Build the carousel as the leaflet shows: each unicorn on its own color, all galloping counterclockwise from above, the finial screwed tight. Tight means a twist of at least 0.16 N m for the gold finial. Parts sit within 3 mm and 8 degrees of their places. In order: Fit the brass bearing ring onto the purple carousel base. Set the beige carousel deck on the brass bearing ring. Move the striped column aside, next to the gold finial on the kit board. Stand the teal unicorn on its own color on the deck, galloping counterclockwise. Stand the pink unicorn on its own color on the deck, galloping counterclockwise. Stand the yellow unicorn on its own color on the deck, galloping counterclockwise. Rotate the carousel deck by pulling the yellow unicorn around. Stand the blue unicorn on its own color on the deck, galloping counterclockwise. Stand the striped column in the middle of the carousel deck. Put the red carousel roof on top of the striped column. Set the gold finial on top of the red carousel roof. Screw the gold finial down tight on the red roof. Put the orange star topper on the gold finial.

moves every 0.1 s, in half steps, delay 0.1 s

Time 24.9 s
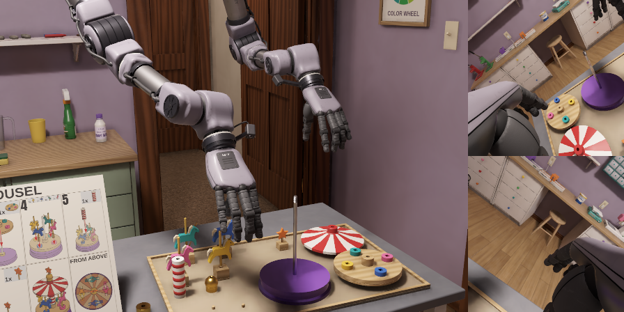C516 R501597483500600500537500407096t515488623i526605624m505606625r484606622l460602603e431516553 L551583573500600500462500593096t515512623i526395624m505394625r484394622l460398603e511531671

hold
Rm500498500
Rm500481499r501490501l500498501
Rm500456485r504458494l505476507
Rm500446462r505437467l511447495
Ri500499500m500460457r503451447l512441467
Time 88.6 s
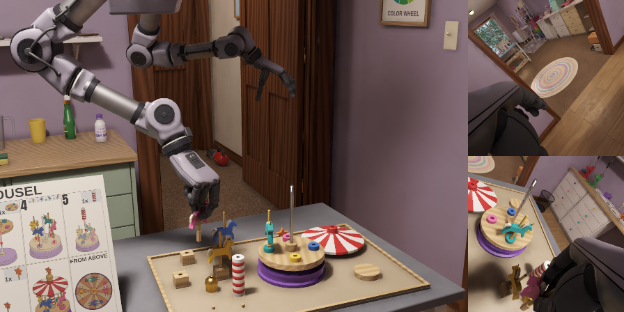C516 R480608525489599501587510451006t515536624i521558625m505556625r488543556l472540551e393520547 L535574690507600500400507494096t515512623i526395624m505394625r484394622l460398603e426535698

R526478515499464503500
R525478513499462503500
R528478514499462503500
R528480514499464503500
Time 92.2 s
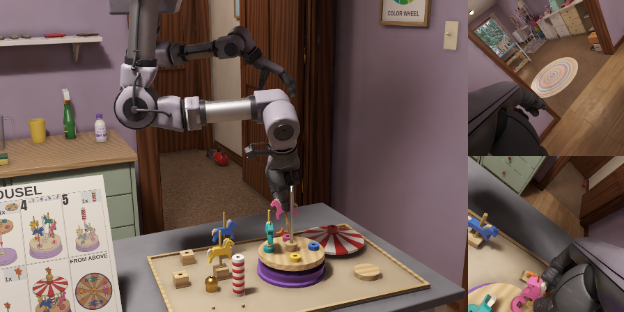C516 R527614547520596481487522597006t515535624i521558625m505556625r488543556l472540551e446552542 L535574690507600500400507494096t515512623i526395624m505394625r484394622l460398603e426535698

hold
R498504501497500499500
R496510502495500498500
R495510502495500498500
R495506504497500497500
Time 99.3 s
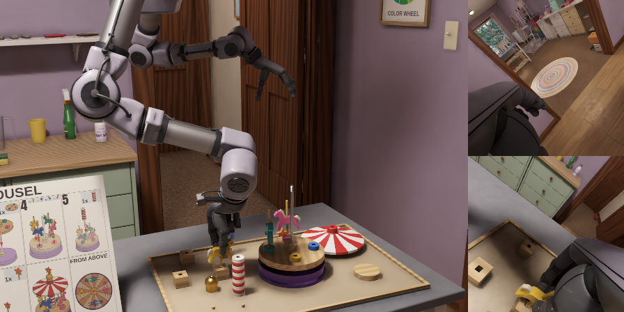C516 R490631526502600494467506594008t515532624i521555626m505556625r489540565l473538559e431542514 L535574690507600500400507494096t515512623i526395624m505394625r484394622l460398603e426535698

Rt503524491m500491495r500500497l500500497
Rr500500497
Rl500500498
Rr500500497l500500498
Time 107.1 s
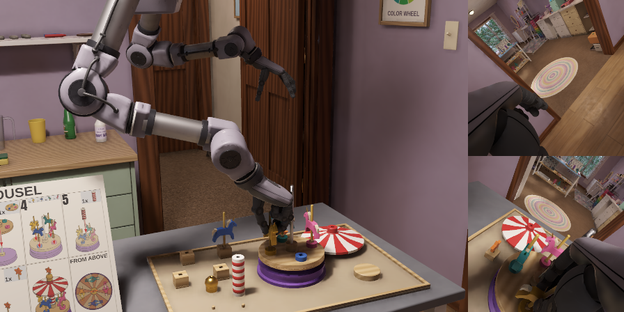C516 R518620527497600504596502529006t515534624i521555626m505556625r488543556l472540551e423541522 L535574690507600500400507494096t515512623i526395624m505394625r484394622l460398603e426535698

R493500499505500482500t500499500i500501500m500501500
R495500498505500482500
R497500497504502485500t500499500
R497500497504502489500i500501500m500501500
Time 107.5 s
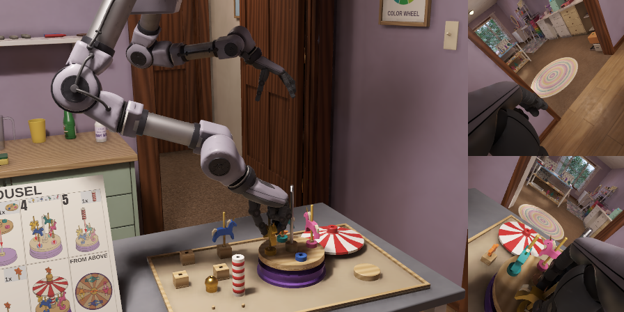C516 R518621527509599508595489529010t515532624i521557626m505558625r488543556l472540551e419539521 L535574690507600500400507494096t515512623i526395624m505394625r484394622l460398603e426535699

R497500499502500495500t500497500i500503500m500503500
Rt500494500i501509500m500508500r500499503l500499502
Ri501509499r500499505l500499504
R500500500t500498500i501505499r500499505l500499504
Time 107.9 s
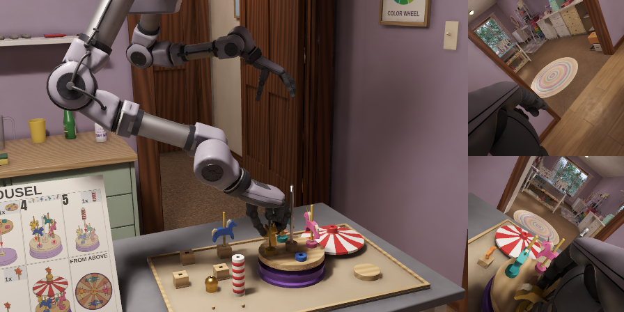C516 R518621527514599509595484528017t515529624i522561626m505561625r488543557l472540551e418538520 L535574690507600500400507494096t515512623i526395624m505394625r484394622l460398603e426535698

Rm500501500r500499505l500499505
R497496499501500497500t500499500i500502500m500502500r500499505l500499504
R497488499503500492500t500496500i500505500m500505500r500499504l500499504
R495476498503500488500t500495500i501505500m500506500
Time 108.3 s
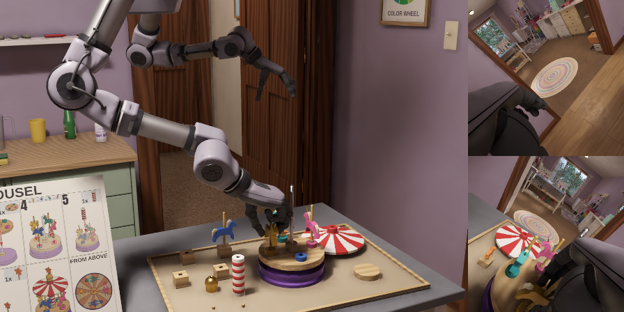C516 R518620527514599509595484528024t515527624i522567625m505566625r489541564l473538557e418537519 L535574690507600500400507494096t515512623i526395624m505394625r484394622l460398603e426535698

R495464498504500489500m500504500
R496454500501498493500
R498446501501494497500
R495448502501486502500
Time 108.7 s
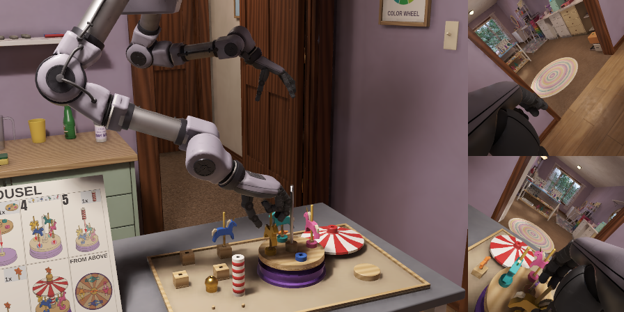C516 R517613527521597511593476528034t515522624i523571625m505572625r489540566l473538559e414533515 L535574690507600500400507494096t515512623i526395624m505394625r484394622l460398603e426535699

R490456502497474503500
R481466506496466506500
R476472511496462506500
R472478515496460506500
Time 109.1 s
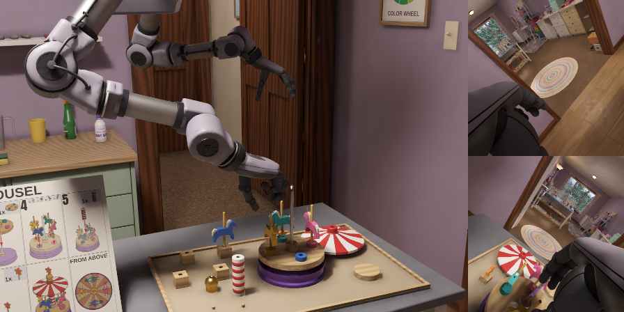C516 R514603528517598513587479544035t515522624i523572625m505572625r489540566l473538559e413527504 L535574690507600500400507494096t515512623i526395624m505394625r484394622l460398603e426535699

R469484518496462506500
R469492525496462506500
R470498526495462504500
R471504528495462504500
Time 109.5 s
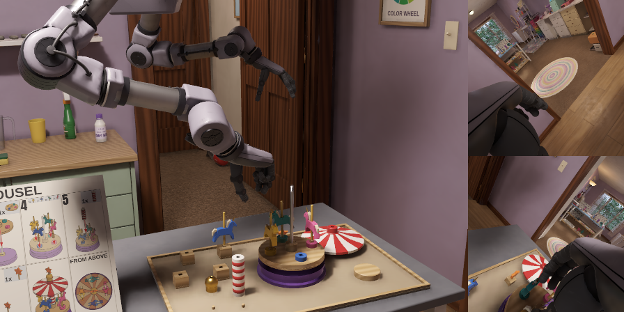C516 R508600532509599513572484567035t515522624i523572625m505572625r489540566l473538559e415521494 L535574690507600500400507494096t515512623i526395624m505394625r484394622l460398603e426535698

R474510529493462505500
R476514530493462505500
R478518529495462502500
R478522529495462502500
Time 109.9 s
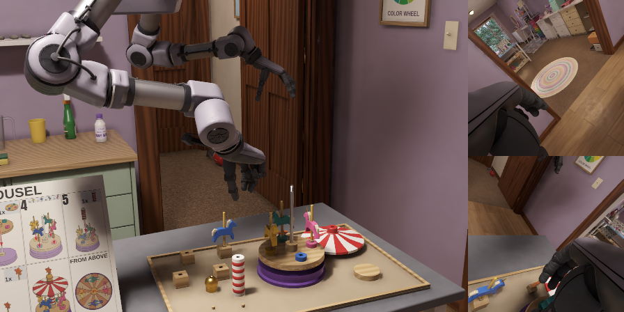C516 R502601538503599510551490586035t515522624i523572625m505572625r489540566l473538559e416525498 L535574690507600500400507494096t515512623i526395624m505394625r484394622l460398603e426535698

R481522530493462503500
R482524530493462503500
R482526530492460501500
R484528529492462501500
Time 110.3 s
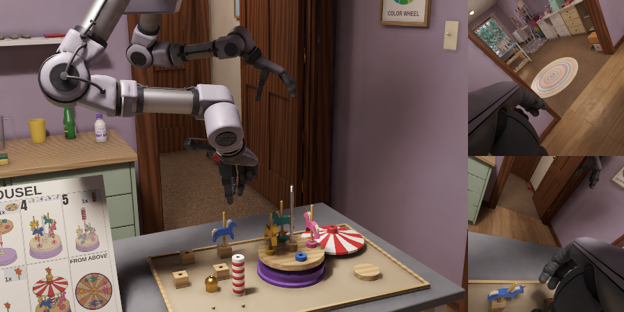C516 R497606544500600505525495597035t515522624i523572625m505572625r489540566l473538559e418534511 L535574690507600500400507494096t515512623i526395624m505394625r484394622l460398603e426535698

R484528529492462501500
R487530525494462501500
R486532524493462499500
R489532520493464499500
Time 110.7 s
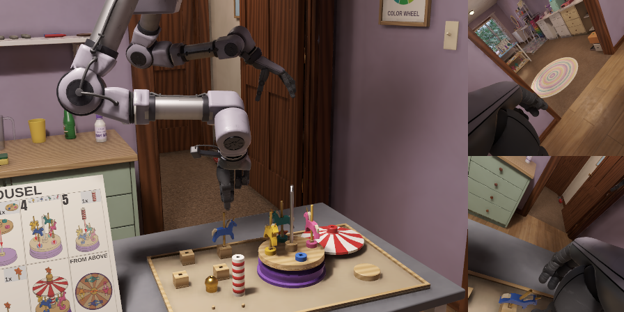C516 R493612549499600500496500600035t515522624i523572625m505572625r489540566l473538559e422542528 L535574690507600500400507494096t515512623i526395624m505394625r484394622l460398603e426535698

R491532515493468499500
R496530511493474499500
R496528506496482500500
R499520503497488499500
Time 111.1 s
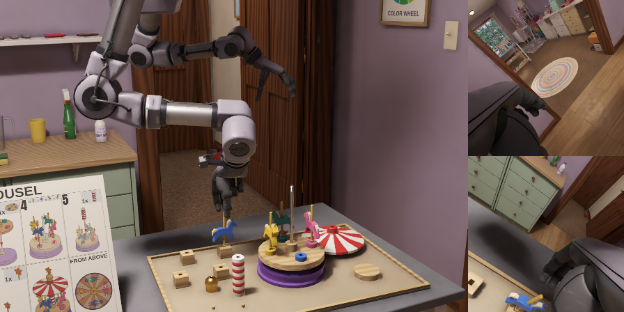C516 R492619553501600495472505596035t515522624i523572625m505572625r489540566l473538559e426546541 L535574690507600500400507494096t515512623i526395624m505394625r484394622l460398603e426535698

hold
hold
R500500500
hold
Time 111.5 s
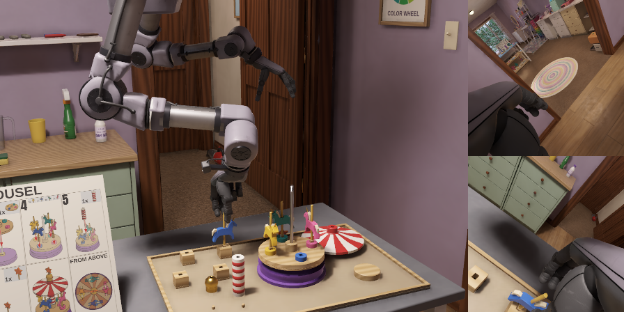C516 R492622553502600494467506594035t515522624i523572625m505572625r489540566l473538559e428546543 L535574690507600500400507494096t515512623i526395624m505394625r484394622l460398603e426535698

R500508500t500504500i500497500m500497500
R500522500500502500500t500506500i500495500m500495500
R500532500m500495500
R500534500t500505500i500495500m500495500
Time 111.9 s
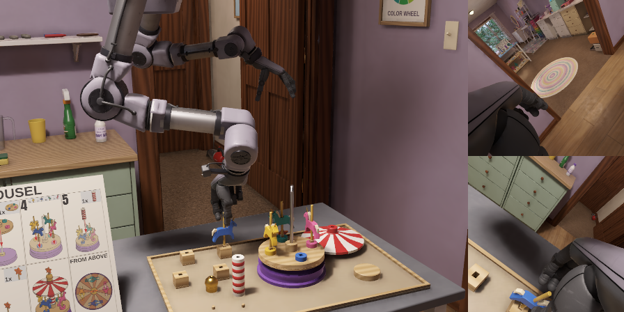C516 R492625553502600494468506595027t515526624i522568625m505568625r489540566l473538559e428547543 L535574690507600500400507494096t515512623i526395624m505394625r484394622l460398603e426535698

R500530500t500504500i500495500m500495500
R500520500t500504500i500495500m500495500
R500510500t500504500i500495500m500495500
Rt500504500i500495500m500495500
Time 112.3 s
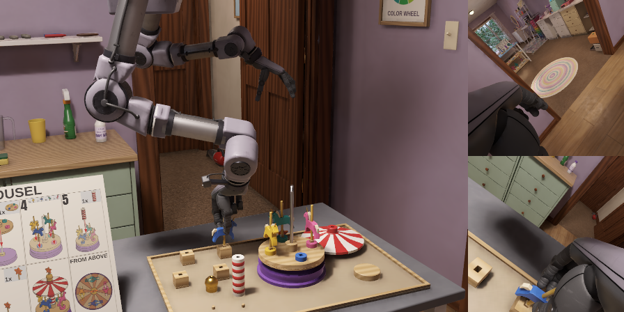C516 R492631553502600494468506595016t515531624i522562625m505562625r489540566l473538559e430547543 L535574690507600500400507494096t515512623i526395624m505394625r484394622l460398603e426535698

Rt500504500i500495500m500495500
Rt500504500i500495500m500495500
Rt501503499i500498499m500498499
Rt502512496i500495498m500496497r500500499l500500499
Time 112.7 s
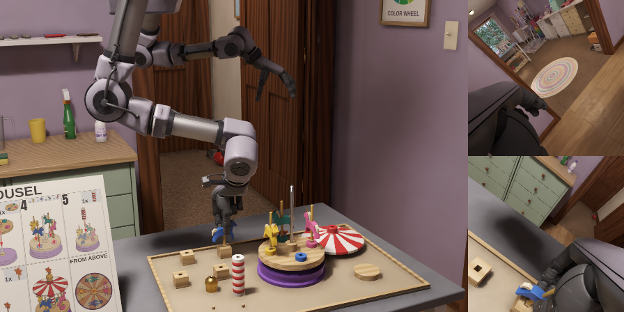C516 R492631553502600494468506595009t515533625i521558626m505557626r489540566l473538559e430548543 L535574690507600500400507494096t515512623i526395624m505394625r484394622l460398603e426535698

Rt502520492i499491496m500492495r500500497l500500497
Rt502523491i499489496m500490495
Rt502521492r500500497l500500498
Ri499488496r500500497l500500498
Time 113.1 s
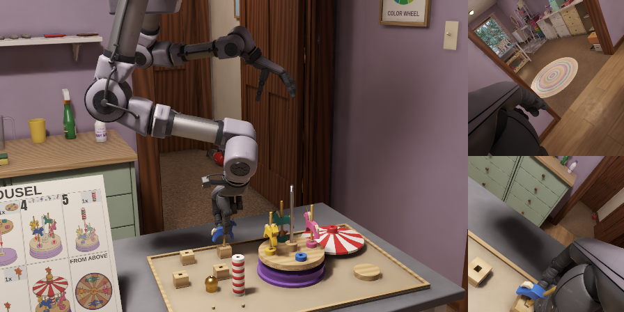C516 R491631553502600494468506595007t515536624i521558625m505557625r489540563l473538557e430548543 L535574690507600500400507494096t515512623i526395624m505394625r484394622l460398603e426535698

Rt503521492l500500498
Rr500500497l500500498
hold
R500494500r500501497l500501498
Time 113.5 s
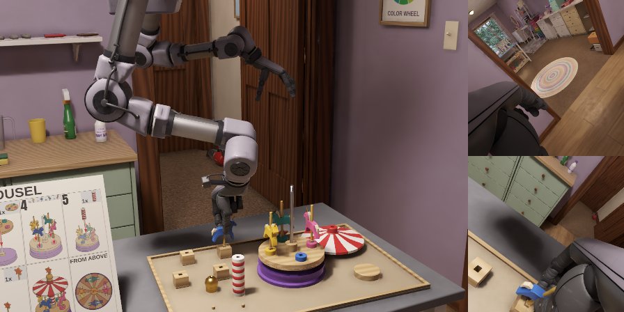C516 R491631553502600494468506595007t515536624i521557625m505557625r489540559l473538554e430548543 L535574690507600500400507494096t515512623i526395624m505394625r484394622l460398603e426535698

R500480500
R501464497
R504450494r500501499l500501498
R513444479
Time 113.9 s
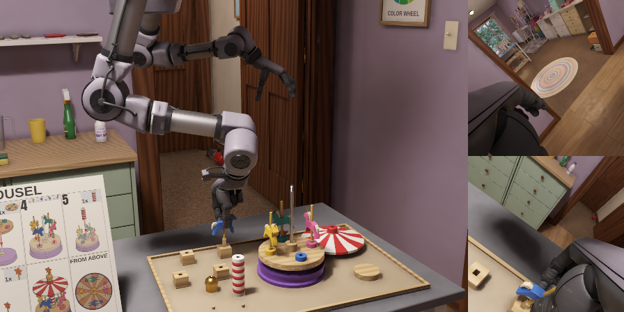C516 R492625553502600494468506595007t515536624i521557625m505557625r488541557l473539553e429547543 L535574690507600500400507494096t515512623i526395624m505394625r484394622l460398603e426535698

R528446455503500501500
R540452428506500499500
R544456411512500497500
R539462404515500495500
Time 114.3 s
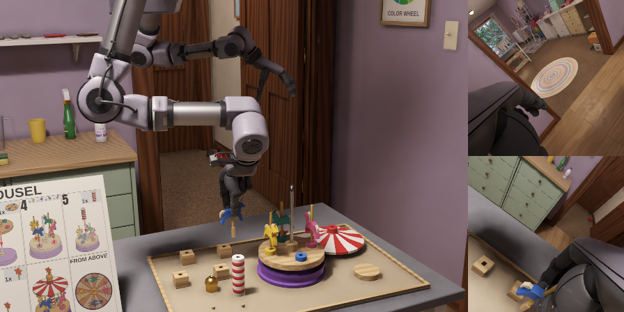C516 R498614542503600497468504595007t515536624i521557626m505557625r488542556l472540551e430546529 L535574690507600500400507494096t515512623i526395624m505394625r484394622l460398603e426535699

R536468399517500495500
R538476398517500495500
R548484400517500495500
R565494419515500494500
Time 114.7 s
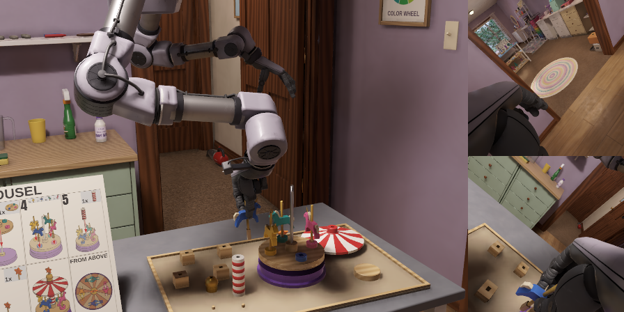C516 R506608521506599508467494594007t515536624i521557626m505557625r488542556l472540551e438534494 L535574690507600499400507494096t515512623i526395624m505394625r484394622l460398603e426535699

R585506449515500494500
R593514483515500494500
R587520510513500494500
R569524518509498496500
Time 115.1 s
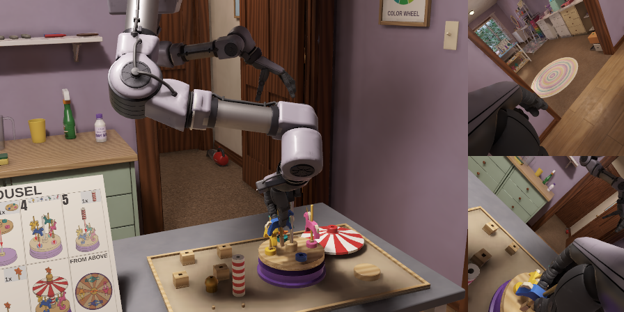C516 R524609513511597520467485593007t515536624i521557626m505557625r488542556l472540551e455534490 L535574690507600500400507494096t515512623i526395624m505394625r484394622l460398603e426535698

R545526517505498498500
R524522509502500499500
R509512505
hold
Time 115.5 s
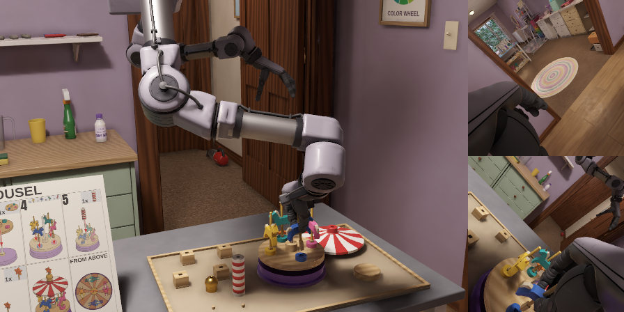C516 R533614516512596524466481592007t515536624i521557626m505557625r488542556l472540551e467540499 L535574690507600500400507494096t515512623i526395624m505394625r484394622l460398603e426535698

hold
hold
R499504498498500501500
R501508497496500502500
R501508497
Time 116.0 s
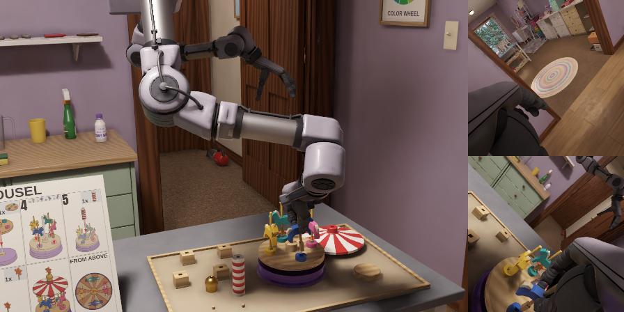C516 R533615516512597523466482592007t515536624i521557626m505557625r488542556l472540551e467540499 L535574690507600500400507494096t515512623i526395624m505394625r484394622l460398603e426535698

R498506496
R496506495
R495504493
R499502498495500502500
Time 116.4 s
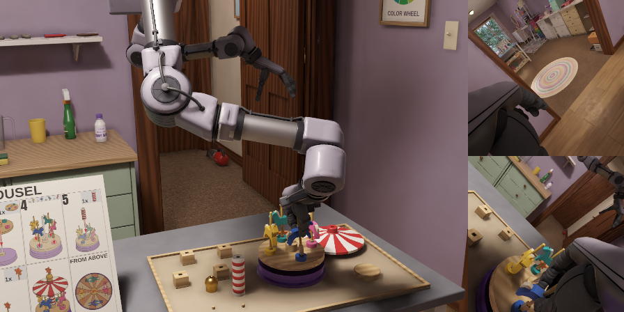C516 R533616515511597522466483593007t515536624i521557626m505557625r488542556l472540551e468541500 L535574690507600500400507494096t515512623i526395624m505394625r484394622l460398603e426535698

R502500505487500506500
R508500514484500509500
R508500514483500510500
R507500512484500507500
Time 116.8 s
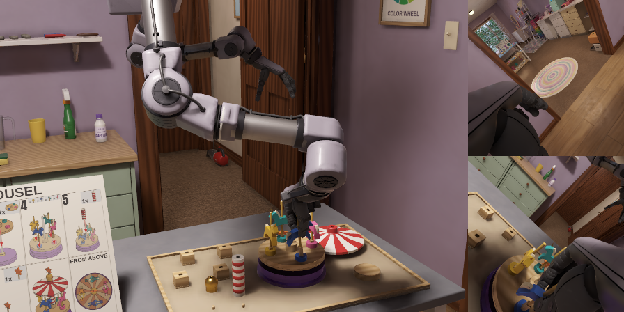C516 R533616516508599515467488594007t515536624i521557626m505557625r488542556l472540551e468542503 L535574690507600500400507494096t515512623i526395624m505394625r484394622l460398603e426535698

R505502511484500507500
R506504513485500506500
R507504510489500505500
R502508505
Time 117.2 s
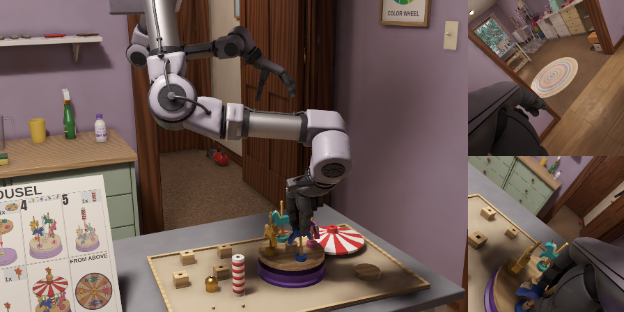C516 R534617518502600504467497594007t515536624i521557626m505557625r488542556l472540551e470545509 L535574690507600500400507494096t515512623i526395624m505394625r484394622l460398603e426535698

R501510502i499488495m500491497r500501499l500501500
R500512500
R500512500
R499510498
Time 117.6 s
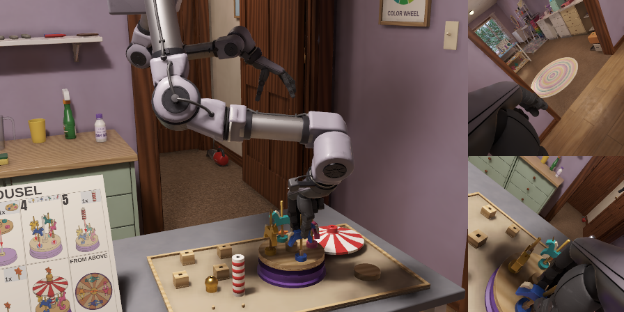C516 R534619519501600501467499594007t515536624i521557625m505557625r488543556l472540551e471546511 L535574690507600500400507494096t515512623i526395624m505394625r484394622l460398603e426535698

R500508500
R500506500
hold
hold
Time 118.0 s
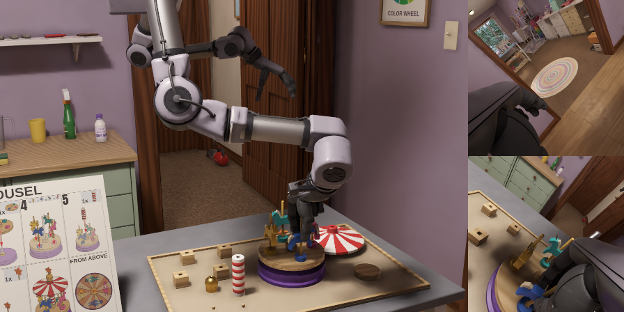C516 R534621519501600501467499595007t515536624i521557625m505557626r488543555l472541551e472546512 L535574690507600500400507494096t515512623i526395624m505394625r484394622l460398603e426535698

hold
R502500499500498500500
R503500501500494500500
hold
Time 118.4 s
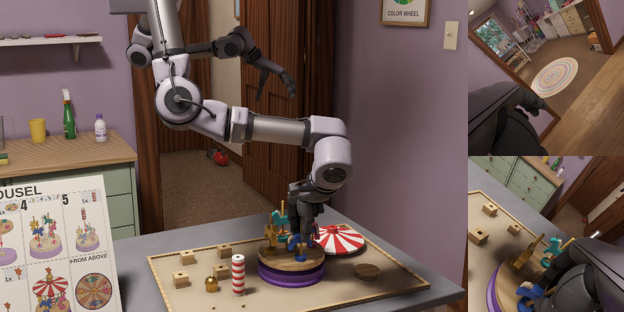C516 R535621518501600502466499594007t515536624i521557625m505557626r488543555l472541551e472546512 L535574690507600500400507494096t515512623i526395624m505394625r484394622l460398603e426535698

hold
hold
hold
R501500497506500504500t502515495i499491497m500493497
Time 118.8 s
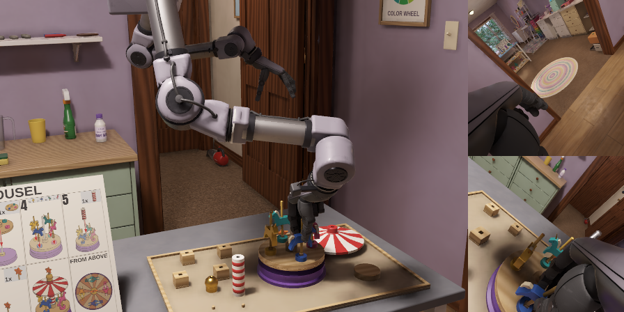C516 R535621519501600502465499594007t515536624i521557625m505557626r488543555l472541551e473546513 L535574690507600500400507494096t515512623i526395624m505394625r484394622l460398603e426535698

R502500495514500507500t501504499i500497499m500498499
R503500492518500507500t500499500i500501500m500501500
R502500495518500505500
R500500496513500505500t500499500m500501500
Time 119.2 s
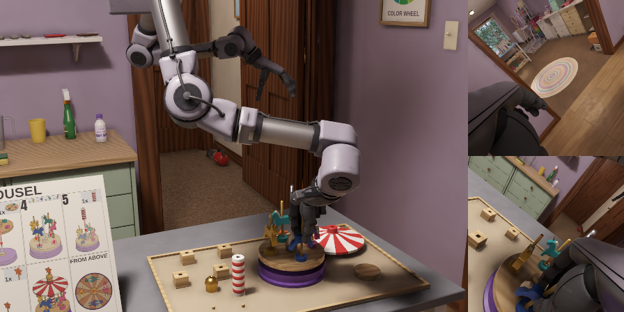C516 R535621518497599512465488593010t515534624i521559626m505559626r488543555l472541551e477545511 L535574690507600500400507494096t515512623i526395624m505394625r484394622l460398603e426535698

R501500497511500504500t500499500i500500499
R501500497t500497500i500503500m500503500
Rt500494500i501507499m500507499r500499503l500499503
Ri501508499r500499505l500499504
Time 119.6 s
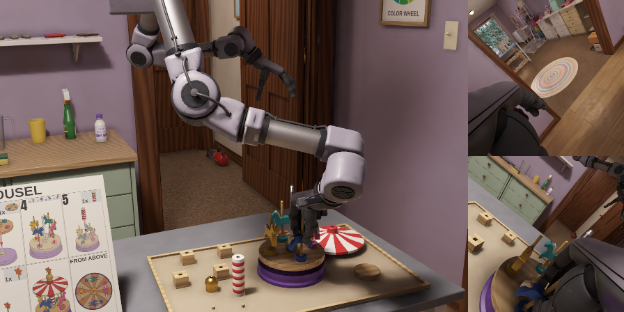C516 R535621518495598518465482592014t515532624i522562625m505561626r488543555l472541551e481544510 L535574690507600500400507494096t515512623i526395624m505394625r484394622l460398603e426535698

Ri500504500r500499505l500499504
Ri500500501m500501500r500499505l500499504
R502494499503500503500t500496500i500502501m500503500r500499505l500499504
R503486497509500505500t500493500i501506500m500507500r500499504l500499503
